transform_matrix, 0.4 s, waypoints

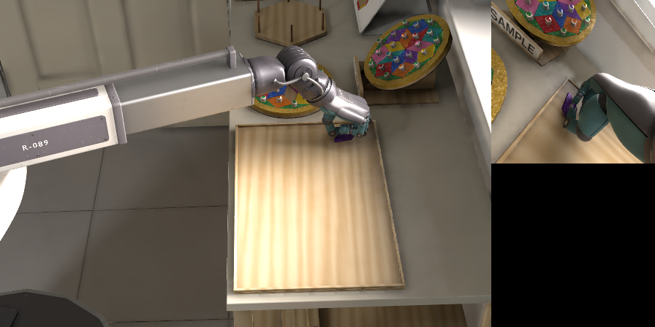R 748 433 11, 0 0 -100, 95 32 0, 0, tips 17 34 104, 19 58 104, 6 36 86, -9 31 79, -18 32 70. Camera 874 -870 1154, -19 70 -68, 97 22 -4
matrix: -0.318 0.948 0.002 0.748 0.948 0.318 -0.003 0.433 -0.003 0.001 -1.000 0.011; gripper: 0.000; thumb: 0.017 0.034 0.104; index: 0.019 0.058 0.104; middle: 0.006 0.036 0.086; ring: -0.009 0.031 0.079; little: -0.018 0.032 0.070

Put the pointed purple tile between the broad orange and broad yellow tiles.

matrix: -0.318 0.948 0.002 0.747 0.948 0.318 -0.003 0.433 -0.003 0.001 -1.000 0.015; thumb: 0.017 0.038 0.103; index: 0.019 0.055 0.102; middle: 0.006 0.034 0.081; ring: -0.009 0.030 0.073; little: -0.017 0.031 0.065
